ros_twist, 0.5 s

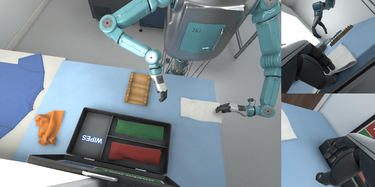R 426 -207 968, 13 5 -99, 93 35 14, 39, tips 15 20 124, 21 74 126, 4 74 126. L 451 174 864, -3 -56 -83, 5 83 -56, 13, tips 15 -30 124, 21 -57 125, 4 -59 125. Base. Camera 801 -317 1683, -46 0 -89, -6 100 3

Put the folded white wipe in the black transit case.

right_twist: {linear: {x: 0.000, y: 0.000, z: 0.000}, angular: {x: 0.00, y: 0.00, z: 0.00}}
right_gripper: {position: 0.039}
right_thumb: {thumb_x: 0.000, thumb_y: 0.000, thumb_z: 0.000}
right_index: {index_x: 0.000, index_y: 0.000, index_z: 0.000}
right_middle: {middle_x: 0.000, middle_y: 0.000, middle_z: 0.000}
left_twist: {linear: {x: 0.000, y: 0.001, z: 0.002}, angular: {x: 0.00, y: 0.00, z: 0.00}}
left_gripper: {position: 0.003}
left_thumb: {thumb_x: 0.000, thumb_y: 0.000, thumb_z: 0.000}
left_index: {index_x: 0.000, index_y: 0.017, index_z: -0.001}
left_middle: {middle_x: 0.000, middle_y: 0.017, middle_z: 0.000}
cmd_vel: {linear: {x: 0.000, y: 0.000}, angular: {z: 0.000}}
